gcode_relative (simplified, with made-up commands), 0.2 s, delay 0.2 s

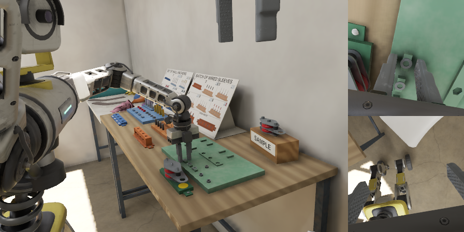R 398 -243 1310, 0 0 -100, 0 -100 0, 110. L 418 337 877, -1 1 -100, 97 24 0, 26. Base. Camera 246 -583 1308, 15 95 -27, 98 -18 -9

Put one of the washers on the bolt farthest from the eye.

T2 G91 G1 X-0.1 Y0.0 Z-0.4 A-0.3 B-0.4 C0.0 S0.1
